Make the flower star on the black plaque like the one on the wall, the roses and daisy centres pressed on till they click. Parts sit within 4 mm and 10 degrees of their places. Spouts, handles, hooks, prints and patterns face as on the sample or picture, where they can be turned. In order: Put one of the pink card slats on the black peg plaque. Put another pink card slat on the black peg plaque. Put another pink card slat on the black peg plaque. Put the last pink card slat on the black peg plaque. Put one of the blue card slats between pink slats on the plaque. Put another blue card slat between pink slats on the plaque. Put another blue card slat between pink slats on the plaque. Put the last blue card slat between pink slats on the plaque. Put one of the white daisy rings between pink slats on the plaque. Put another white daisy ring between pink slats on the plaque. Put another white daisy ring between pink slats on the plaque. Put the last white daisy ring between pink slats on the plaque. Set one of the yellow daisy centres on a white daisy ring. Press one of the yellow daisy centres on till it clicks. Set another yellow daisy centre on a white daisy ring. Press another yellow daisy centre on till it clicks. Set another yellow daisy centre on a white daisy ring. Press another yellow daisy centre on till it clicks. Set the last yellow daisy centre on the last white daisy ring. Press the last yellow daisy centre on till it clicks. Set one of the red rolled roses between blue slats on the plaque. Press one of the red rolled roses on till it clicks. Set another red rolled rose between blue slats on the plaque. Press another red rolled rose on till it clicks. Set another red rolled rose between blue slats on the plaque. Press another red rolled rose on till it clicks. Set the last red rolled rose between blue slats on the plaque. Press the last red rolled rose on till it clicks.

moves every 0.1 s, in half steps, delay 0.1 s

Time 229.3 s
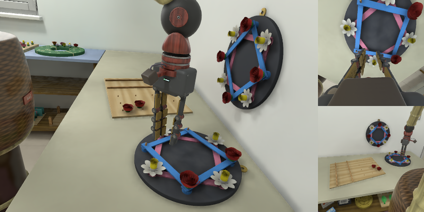C524 R508570368501600499578499437044e440420379

R446496600
R445496599
R448498599
R448498599
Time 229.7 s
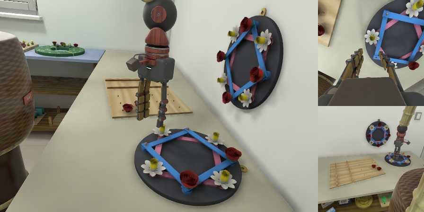C524 R496570389501600499578499437055e435415391

R447498598
R447496598
R447498598
R447502598
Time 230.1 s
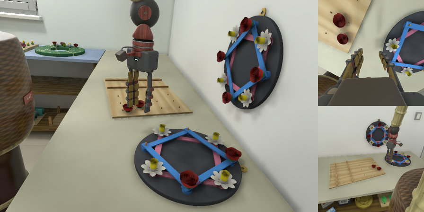C524 R485570410501600499578499437055e430411404

R449508597
R455520587
R460528571
R476524544
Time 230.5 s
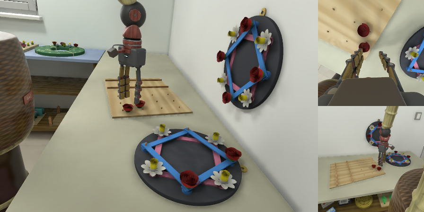C524 R475574429500600499578499437055e428412415

R489516522
hold
hold
hold
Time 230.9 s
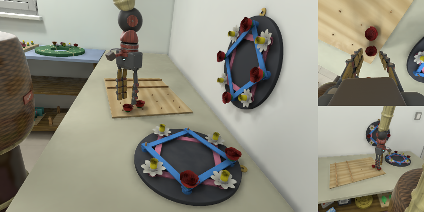C524 R474577432500600499578500437055e429414417

hold
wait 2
R498498496
R500498496
hold
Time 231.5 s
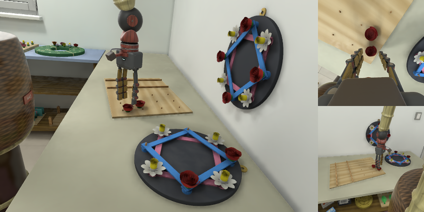C524 R474577432500600500578500437055e429414417

hold
hold
R500508500
R501518502
R500530500
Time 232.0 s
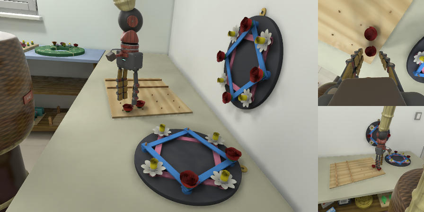C524 R474578432500600500578500437055e430416418

R499532498500500500475
R498524496
R499510498
R497502499502500499500
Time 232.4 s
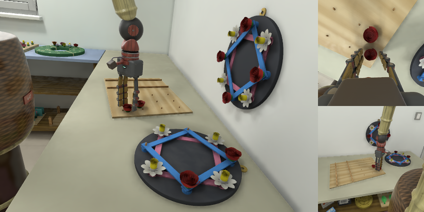C524 R475585432500600499578500437055e433420418

hold
hold
hold
hold
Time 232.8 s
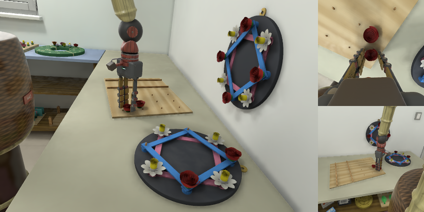C524 R474585432500600500578500437040e433420418

hold
hold
hold
hold
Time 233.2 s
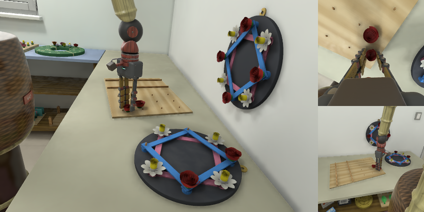C524 R474585432500600500578500437032e433420418

hold
R499488498
R499474498
R503452496
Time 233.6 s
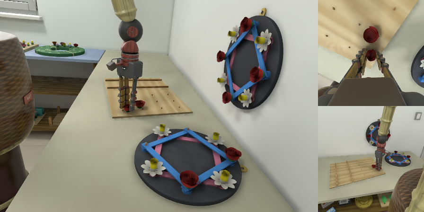C524 R475584432500600500578500437031e432418418

R511434490
R534430475
R558442460
R579462448
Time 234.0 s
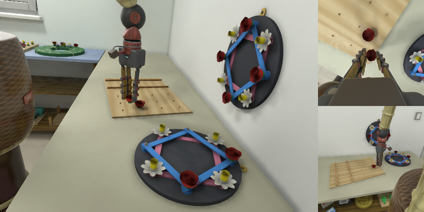C524 R479571429500600500578500437031e429411413

R588480443
R591492441
R592496443
R589496442
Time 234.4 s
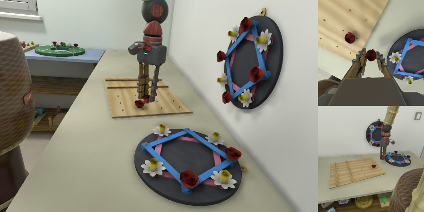C524 R499568417499600501578501437031e437416406

R589494442
R588496440
R588500443
R580508449
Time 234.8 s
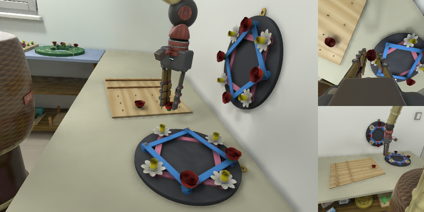C524 R516567407499600501578501437031e443423400

R566516459
R541518474
R516512487
R503502496
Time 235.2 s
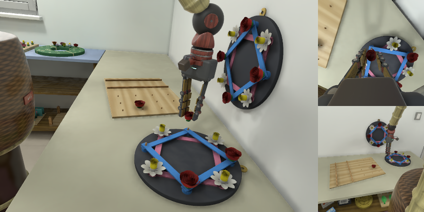C524 R531572398499600501578501437031e451434395

hold
R498496501499500498500
hold
hold
